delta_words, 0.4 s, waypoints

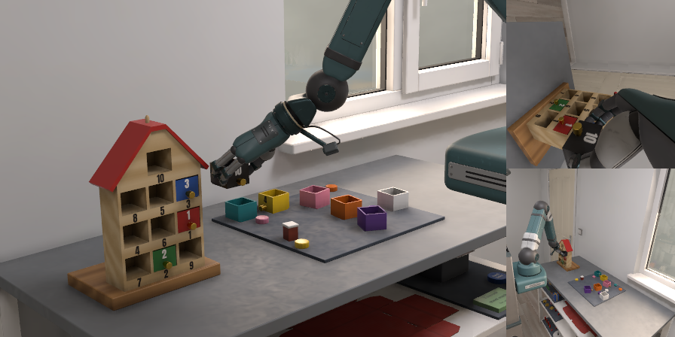R -44 415 1506, -41 70 58, -79 4 -61, 47, tips 15 15 124, 21 77 126, 4 77 125. Base. Camera 638, -1 26 97, 100 3 0

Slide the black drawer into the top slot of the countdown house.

R left 82 up 33 near 77 ccw 8 close 14t501514498i500491499m500495499 B500500500
